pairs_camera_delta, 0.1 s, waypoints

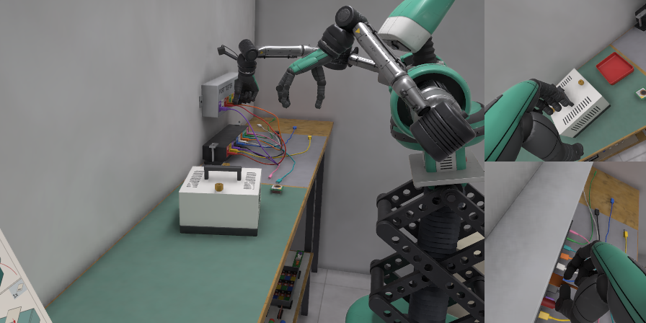R -22 -198 1797, -32 94 13, 31 -2 95, 0, tips 17 36 106, 19 58 107, 7 44 71, -10 40 62, -22 40 56. L 149 -146 1224, -1 95 30, 97 9 -24, 61, tips 15 -9 125, 21 -85 126, 4 -85 125, -12 -86 122, -27 -87 110. Base. Camera 538, 1 -95 -30

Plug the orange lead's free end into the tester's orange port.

R: position x=-1 y=+0 z=+0 rotation rx=+0.3 ry=-0.1 rz=+0.1 grip=+12 thumb thumb_x=+1 thumb_y=-9 thumb_z=+1 index index_x=-2 index_y=+10 index_z=+0 middle middle_x=-1 middle_y=+0 middle_z=+4 ring ring_x=+0 ring_y=+1 ring_z=+1 little little_x=+0 little_y=+0 little_z=+3 | L: position x=+0 y=+0 z=+0 grip=+1 thumb thumb_x=+0 thumb_y=+0 thumb_z=+0 index index_x=+0 index_y=+1 index_z=+0 middle middle_x=+0 middle_y=+0 middle_z=+0 ring ring_x=+0 ring_y=+0 ring_z=+0 little little_x=+0 little_y=+0 little_z=+0 | base forward=+0 left=+0 turn_left=-0.1
